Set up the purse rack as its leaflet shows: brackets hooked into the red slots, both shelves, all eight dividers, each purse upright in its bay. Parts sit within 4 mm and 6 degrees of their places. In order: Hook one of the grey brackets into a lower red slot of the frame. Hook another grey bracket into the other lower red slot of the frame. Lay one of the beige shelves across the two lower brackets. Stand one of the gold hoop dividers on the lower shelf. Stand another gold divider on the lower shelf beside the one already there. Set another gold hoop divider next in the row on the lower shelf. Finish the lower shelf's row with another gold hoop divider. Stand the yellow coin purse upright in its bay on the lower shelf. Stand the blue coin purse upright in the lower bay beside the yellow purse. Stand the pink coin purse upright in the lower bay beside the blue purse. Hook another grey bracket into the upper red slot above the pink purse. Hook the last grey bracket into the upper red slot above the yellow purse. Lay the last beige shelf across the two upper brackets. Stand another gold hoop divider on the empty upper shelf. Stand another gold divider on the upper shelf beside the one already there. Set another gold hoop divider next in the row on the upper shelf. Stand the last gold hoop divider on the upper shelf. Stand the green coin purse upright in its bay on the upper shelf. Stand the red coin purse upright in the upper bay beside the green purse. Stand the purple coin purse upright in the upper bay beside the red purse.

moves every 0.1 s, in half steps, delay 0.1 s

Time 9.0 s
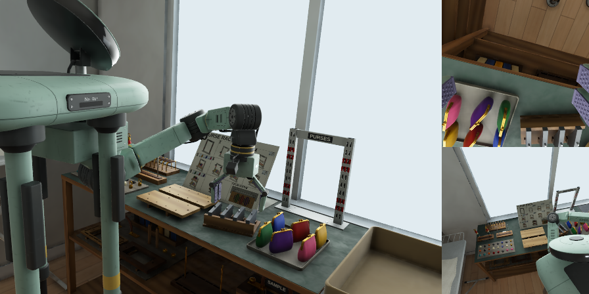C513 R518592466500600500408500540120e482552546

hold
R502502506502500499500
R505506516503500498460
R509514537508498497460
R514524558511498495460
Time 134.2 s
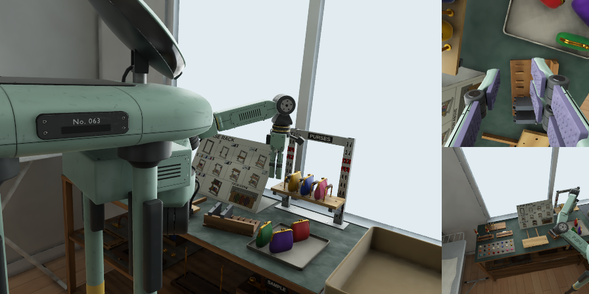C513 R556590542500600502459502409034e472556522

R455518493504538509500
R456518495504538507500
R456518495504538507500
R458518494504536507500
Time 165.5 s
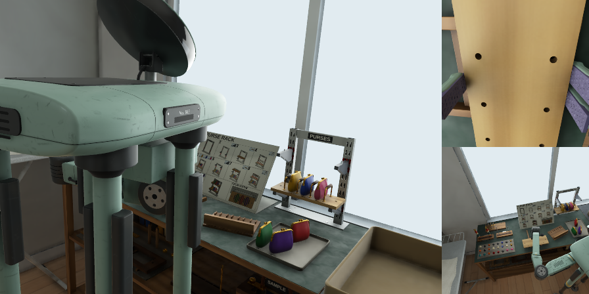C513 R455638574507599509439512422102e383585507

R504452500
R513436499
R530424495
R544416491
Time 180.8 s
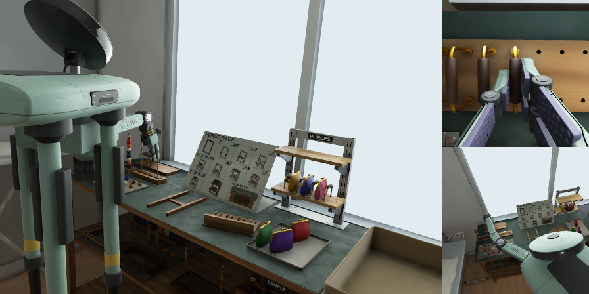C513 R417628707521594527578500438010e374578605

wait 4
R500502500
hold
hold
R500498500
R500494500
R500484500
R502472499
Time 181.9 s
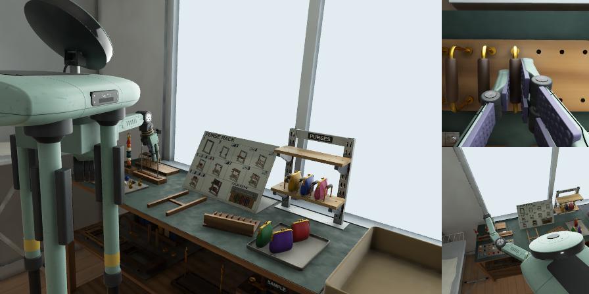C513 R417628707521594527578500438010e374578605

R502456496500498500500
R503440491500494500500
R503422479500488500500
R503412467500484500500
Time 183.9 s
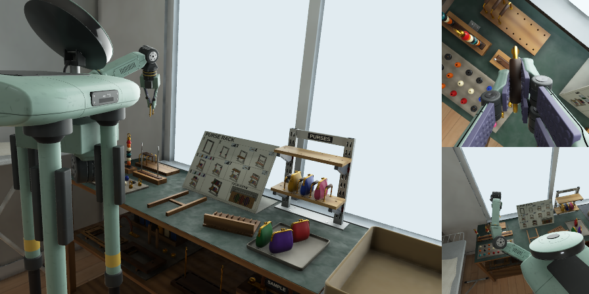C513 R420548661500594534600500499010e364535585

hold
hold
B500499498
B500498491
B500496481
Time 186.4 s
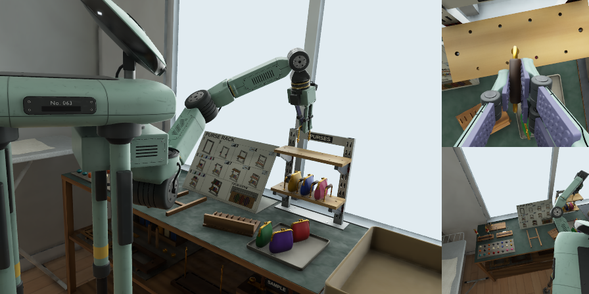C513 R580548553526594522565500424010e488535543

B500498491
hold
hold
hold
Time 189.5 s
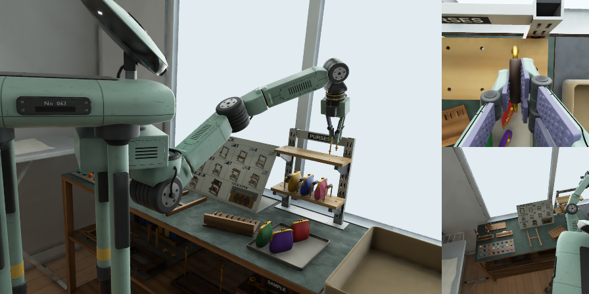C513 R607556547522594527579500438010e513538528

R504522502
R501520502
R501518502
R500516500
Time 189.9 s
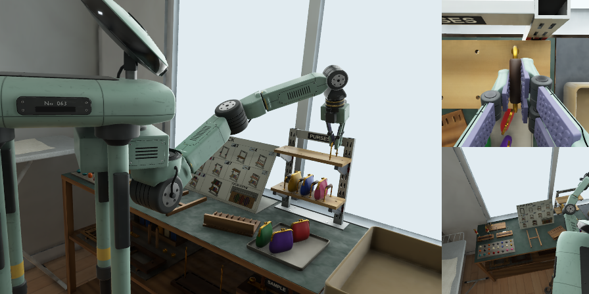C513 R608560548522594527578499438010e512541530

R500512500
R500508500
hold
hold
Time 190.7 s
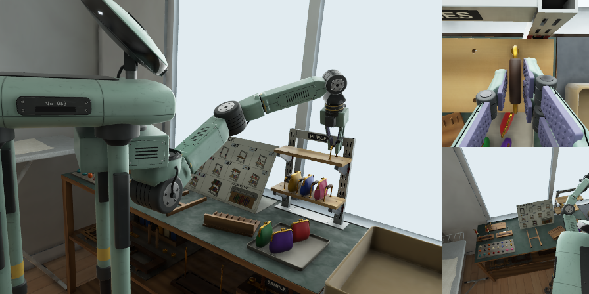C513 R608564548523593527578499438021e511542532

hold
hold
hold
hold
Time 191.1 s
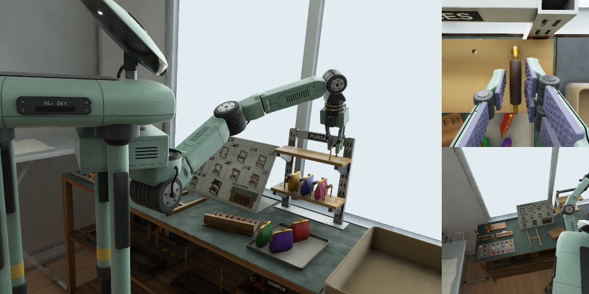C513 R608564548523593527578499438021e511542532

hold
hold
R500494500
R500486500
R498472497
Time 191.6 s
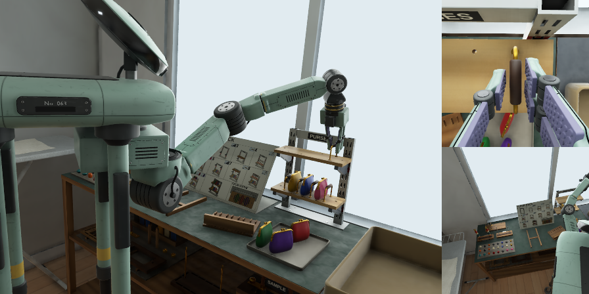C513 R608563548523593527578499438021e511542532

R495458496
R486442500500504500500
R473434506500510500500
R463440512500512500500
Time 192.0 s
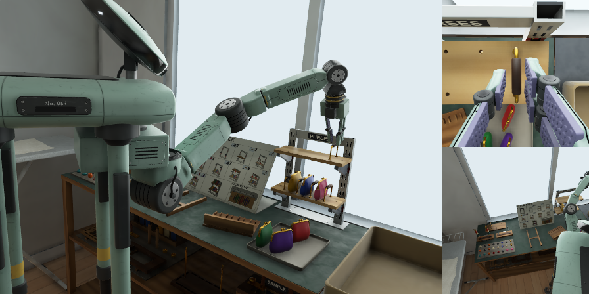C513 R607554548523594527578499437021e512538528

R458448516500512500500
R467466515500510500500e477492512
R478484510501506502500e486504511
R490496507501504502500
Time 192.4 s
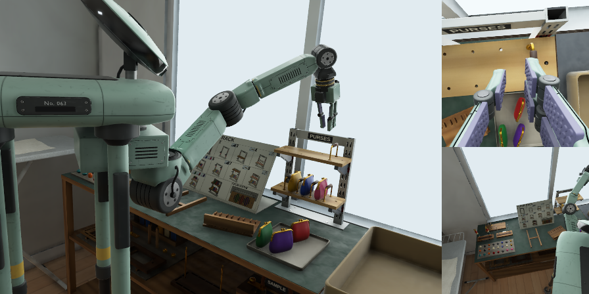C513 R599543551526593525572499431021e507534529

R497498502
hold
hold
B500501501
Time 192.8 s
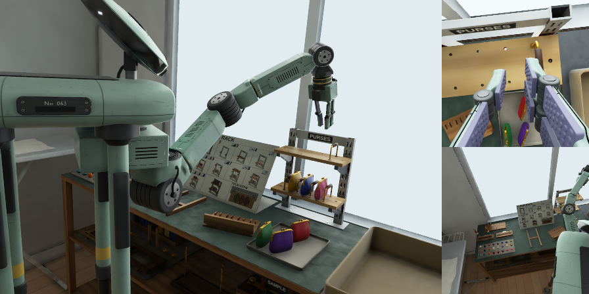C513 R597543551525593525571500429021e506534530

B500503506
B499507517
B498513530
B497519541
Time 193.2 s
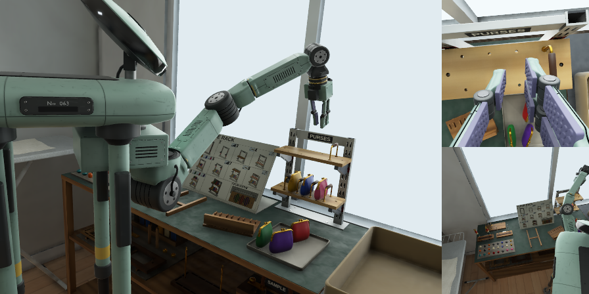C513 R593543559524593526573500432021e504534533

B496524550
B495528560
B494530567
B493532571
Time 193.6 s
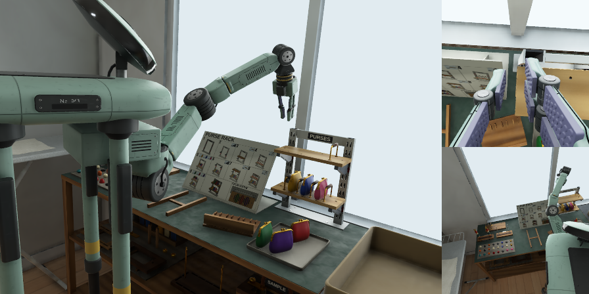C513 R566543596520593530583500444021e484534554

B493533573
B493534576
B494534575
B494532571
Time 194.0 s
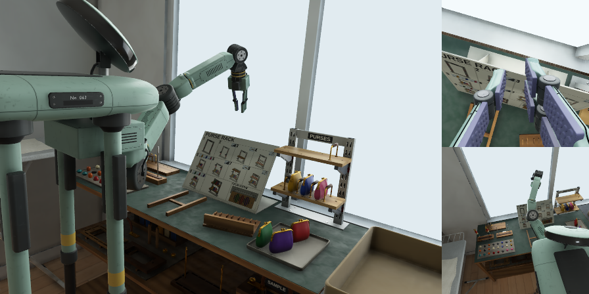C513 R519543638513594533593500464021e449534578

B494529565
B495526557
B496522548
B497517538
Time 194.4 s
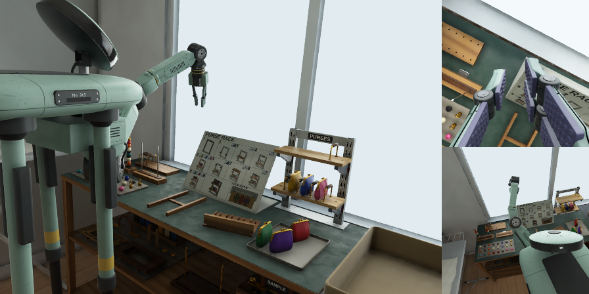C513 R474543664507594535598499482021e414534593

B498512527
B499506514
hold
hold
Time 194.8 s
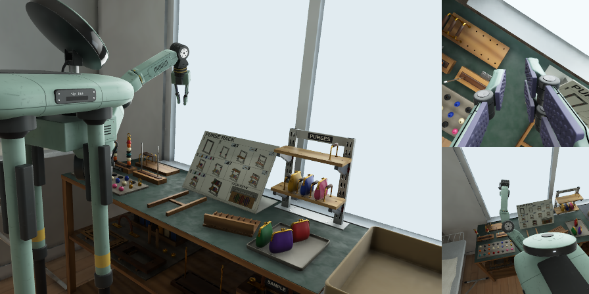C513 R456543671505594535599499489021e398534598

hold
hold
hold
hold
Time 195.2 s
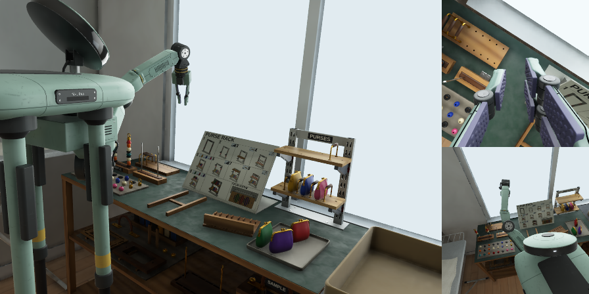C513 R457543671504593535599500489021e399534598

hold
R494508506500502500500
R488520510500504500500
R476540522500508500500
R464556533500512500500
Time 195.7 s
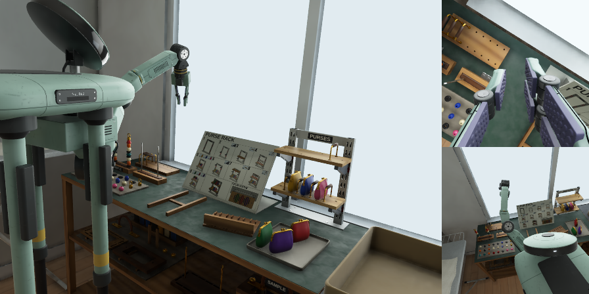C513 R456545672505593535599500487021e397535598

R453572542500516500500
R448580545500518500500
R447582546497518499500
R447584546497520499500
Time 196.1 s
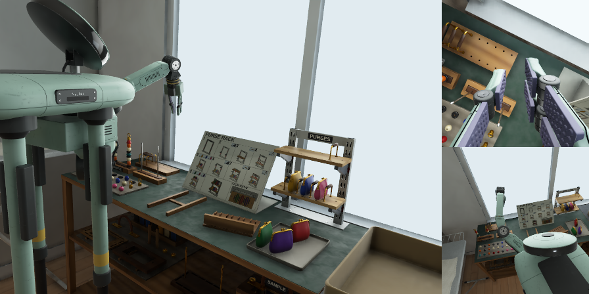C513 R448557679508593535598500478021e385543602

R447584546500520500500
R445584548500518500500
R442584547500518500500
R444584546500518500500
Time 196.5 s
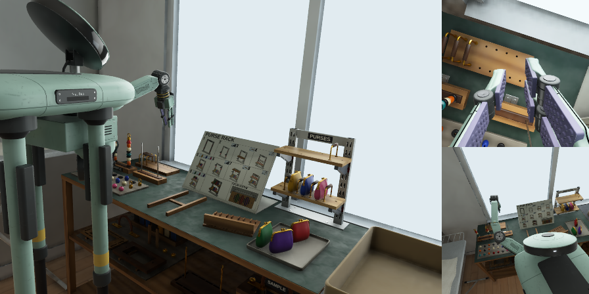C513 R436575689513594532593500464021e376554605

R444582546500518500500
R446580545500520500500
R444582546501520502500
R444582546501518502500
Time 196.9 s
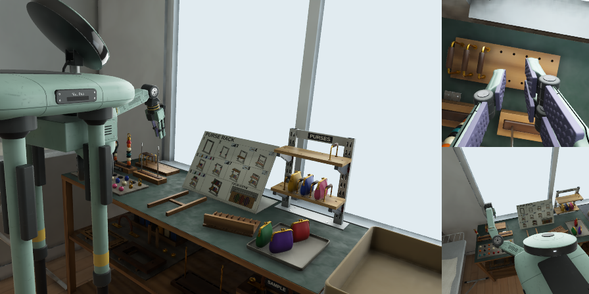C513 R423595700518594529587500450021e371565606

R451574541500516500500
R458560534500514500500
R469542522501510502500
R481526515
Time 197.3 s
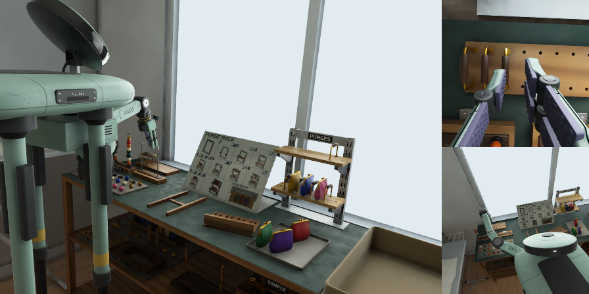C513 R413609708521594527580499441021e372573608

R491512508
R498502501502500499500
hold
R500498500500500500500
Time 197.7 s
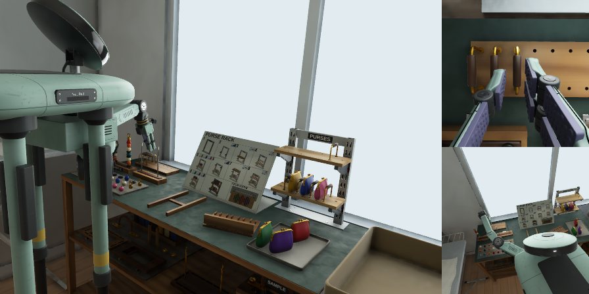C513 R409614711521594527578500438021e372575609

hold
hold
hold
hold
R501510502
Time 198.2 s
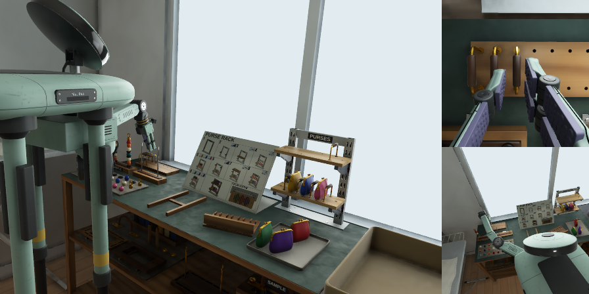C513 R409614711521594527578500438021e372575609

R504520502
R507534503
R508544505
R505546504
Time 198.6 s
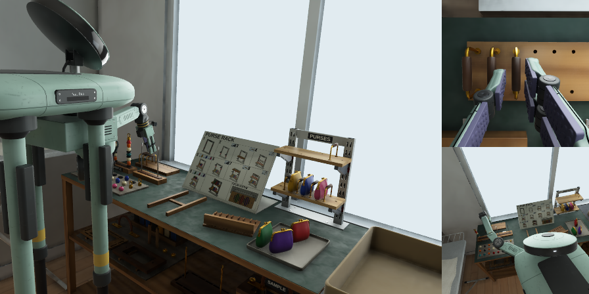C513 R410619711521594527578500438021e372577609

R501542502
R500532500
R500520500
hold
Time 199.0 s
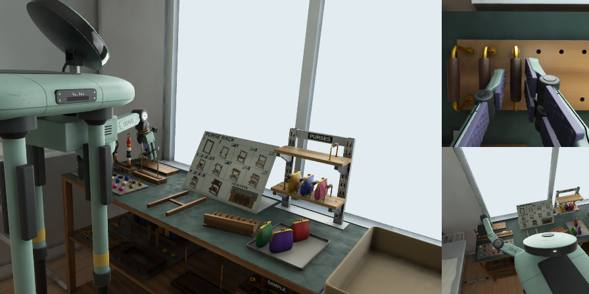C513 R411627712521594527578500438021e372582609

hold
R500500500
R500500500500500500479
hold
hold
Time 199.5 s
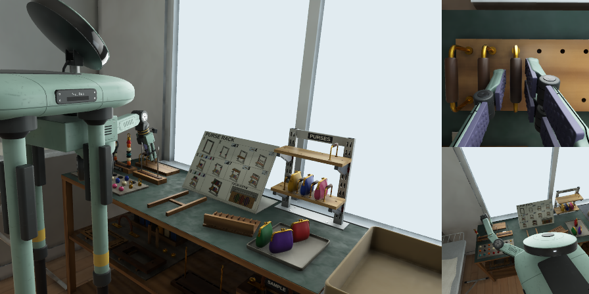C513 R411628712521594527578500438020e371582609

hold
hold
hold
hold
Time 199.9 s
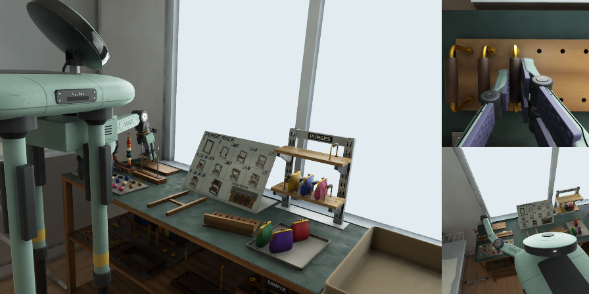C513 R411628712521594527578500438010e371582609

hold
hold
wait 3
R502500499
hold
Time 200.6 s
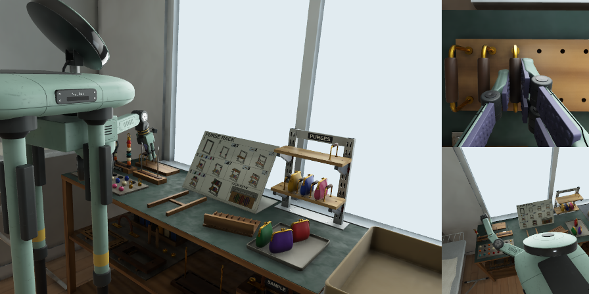C513 R411628712521594527578500438010e371582609

hold
R500496500
R500492500
R502484499
R502474499
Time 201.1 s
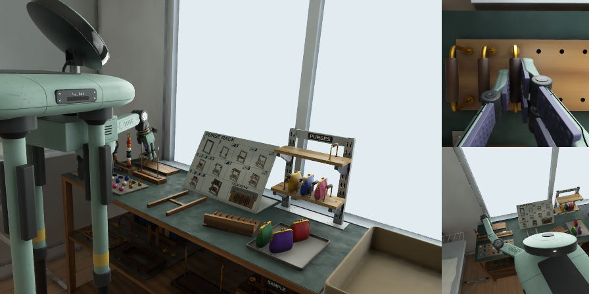C513 R411627711521594527578500438010e371582609

R502458496500496500500
R503444491500492500500
R505430482500488500500
R510416472500482500500
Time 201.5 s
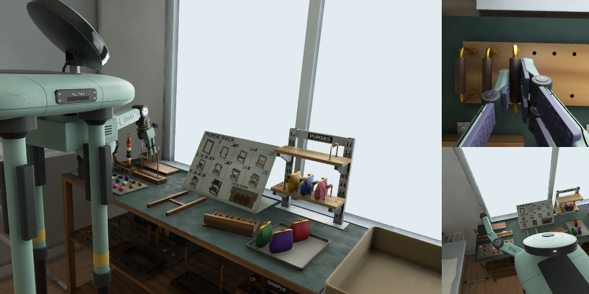C513 R411621711521594528579500439010e371577609

R513408461500476500500
R513404454497472499500
R512404449497472499500e483454480
R514404448500472500500
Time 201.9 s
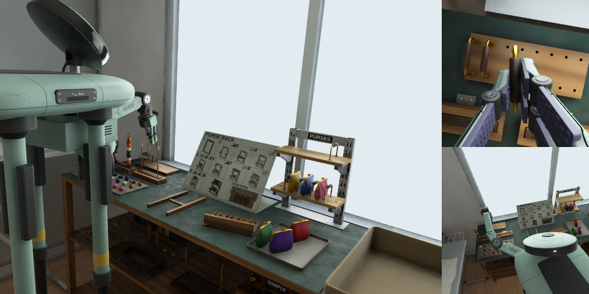C513 R413603704516594531587501452010e367567605

R513408446500470500500
R512406445499470498500
R512406445497470499500
R510408446498470501500
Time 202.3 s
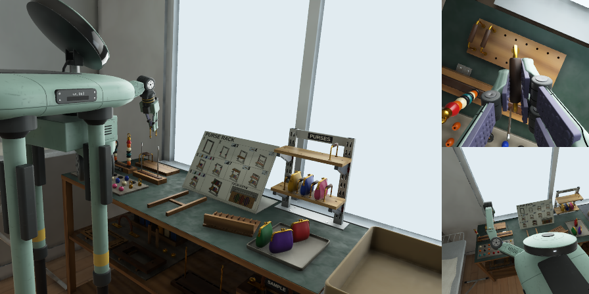C513 R416582693510594534596500472010e364556601

R514408444500472500500
R512410445500472500500
R508418450498474501500
R507434460498478501500
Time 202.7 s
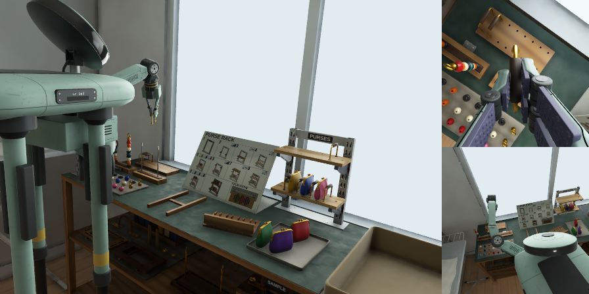C513 R419560679501594535600500496010e367544596

R507454470499484498500
R505472482500492500500
R500486493500496500500
hold
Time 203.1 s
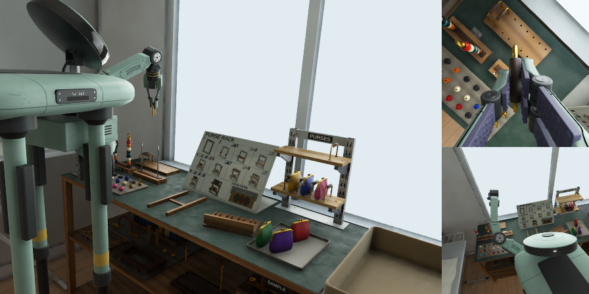C513 R421549672497594534600500508010e370537593

hold
hold
B500499498
B501498491
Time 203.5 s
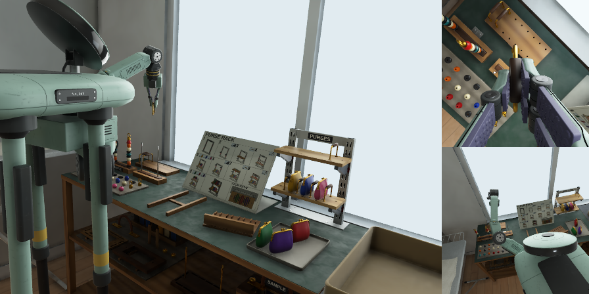C513 R421548672497594534600500509010e370536593

R502500499 B501496480
B502493469
B502490460
B502488452
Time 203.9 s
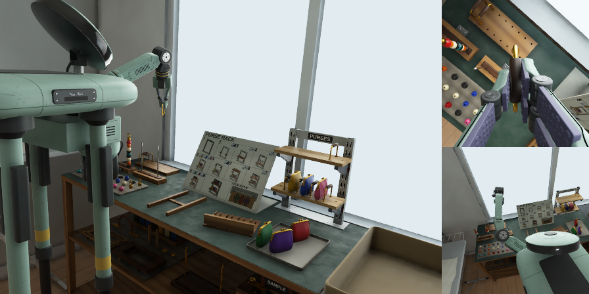C513 R436548668500594534600500502010e378536593

B503487444
B503486437
B503484432
B503482426
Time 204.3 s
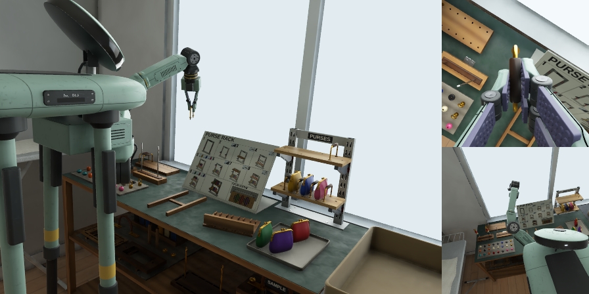C513 R475549653505594534599500485010e403536589

B504482423
B504482422
B503482422
B503482424
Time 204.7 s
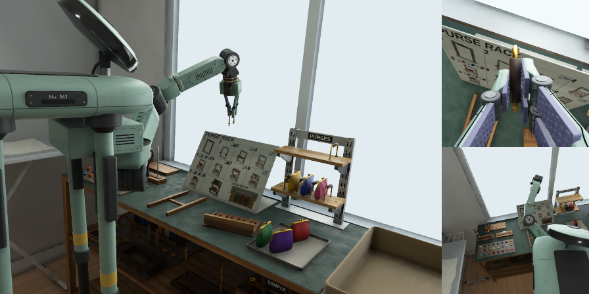C513 R522549623513594532593500462010e437536578

B503482424
B503483428
B503485435
B503487443
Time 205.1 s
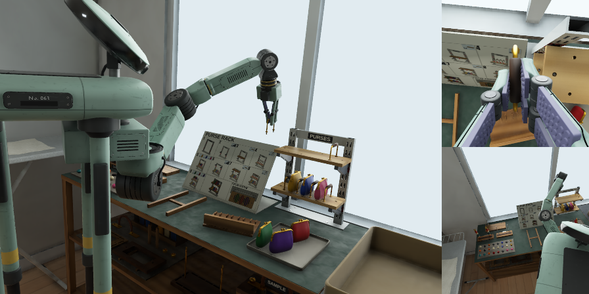C513 R555549589519594529584500445010e466536559

B503488449
B502490458
B502493467
B501495477
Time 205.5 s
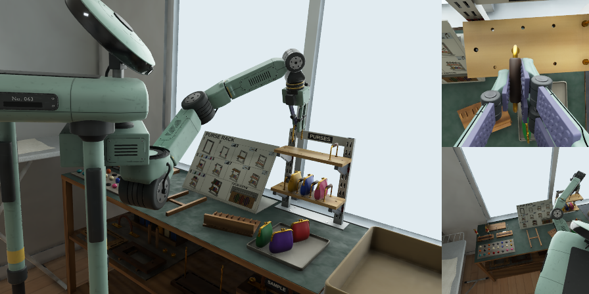C513 R577549557523594525573500432010e483536543

B501497488
hold
hold
hold
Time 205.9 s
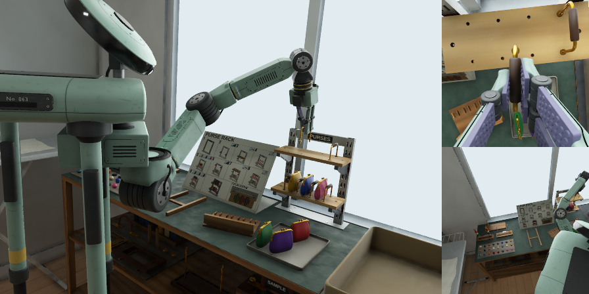C513 R581548550524594525571500430010e488536538

hold
hold
R507502503500498500500
R518504505500496500500
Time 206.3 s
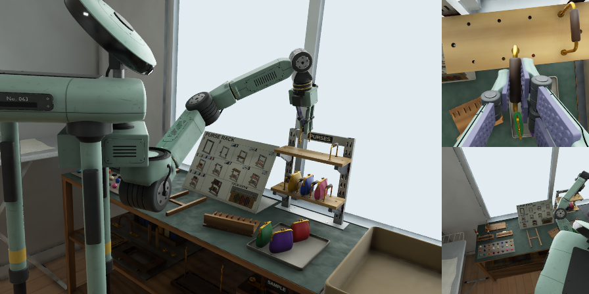C513 R581549550524594524571500430010e488536538

R532506505500494500500
R543510508500490500500
R549512509500488500500
R549512509502490499500
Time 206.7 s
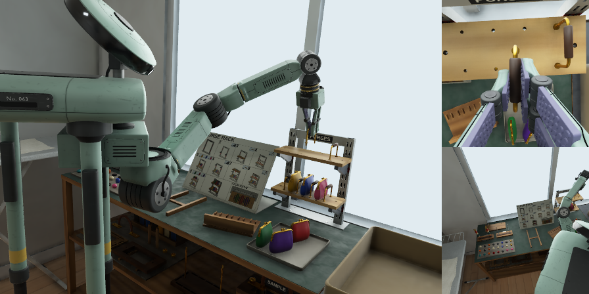C513 R587550552523594525574500433010e494537535

R538508507502492499500
R523504502
R510502501502498499500
hold
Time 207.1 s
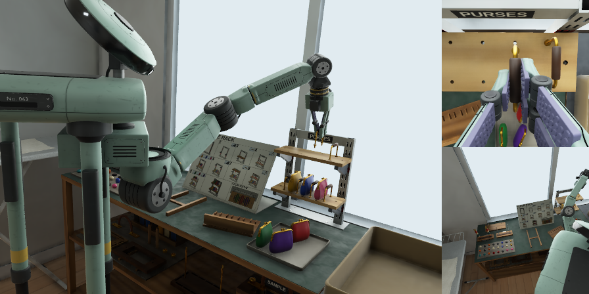C513 R595552553521594527578500438010e503538529

R500500500
hold
hold
R502504503
R504510507
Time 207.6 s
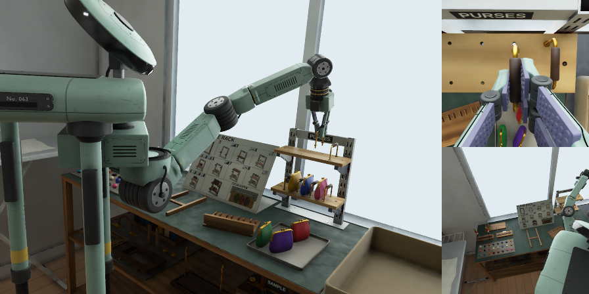C513 R595552553521594527578500438010e503538529

R508518512
R509526513
R509528513502500499500
R507524510
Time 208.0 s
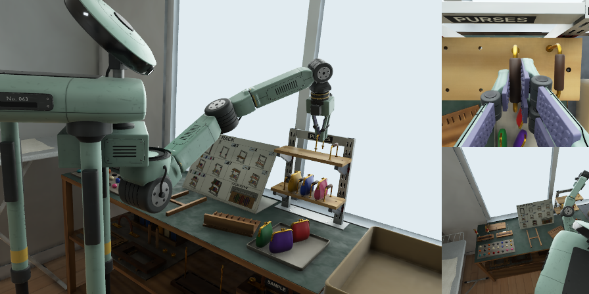C513 R597556555521594527578500438010e504540530

R503520505
R503520501
R502520499
R500518500
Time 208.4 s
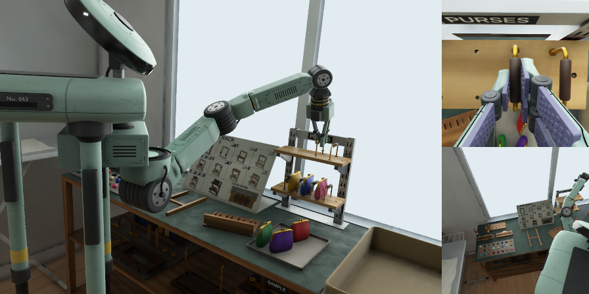C513 R598561557522594528578500438010e503542532

R500518500
R502520499
R502508499
hold
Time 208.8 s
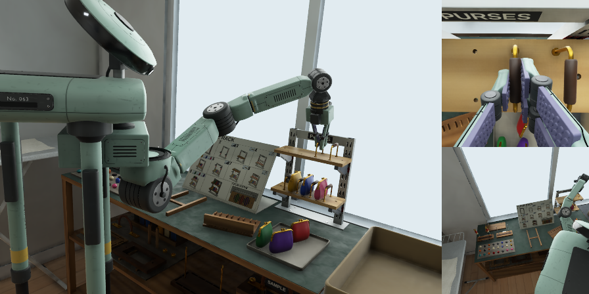C513 R598563557522593528578501438010e502543534

hold
R500502500498500501511
hold
hold
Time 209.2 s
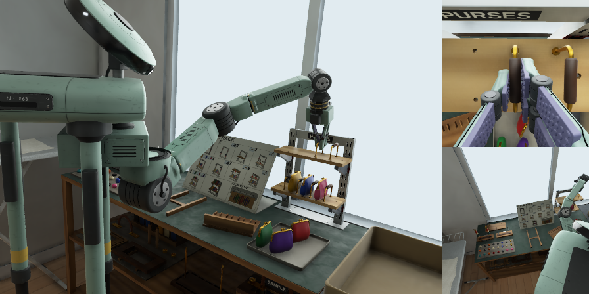C513 R598564556522593528578500438012e502543534

hold
hold
hold
R500494500
R500488500
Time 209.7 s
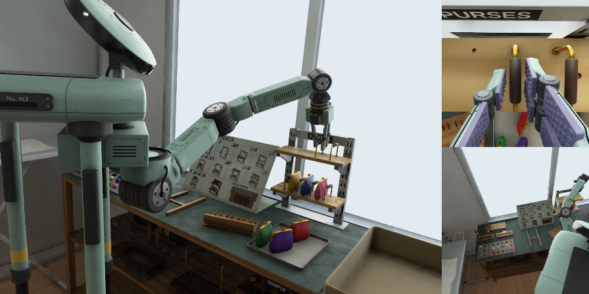C513 R598564557522594528578500438021e502544534

R499476498
R497464499
R491450504500504500500
R483442511500510500500
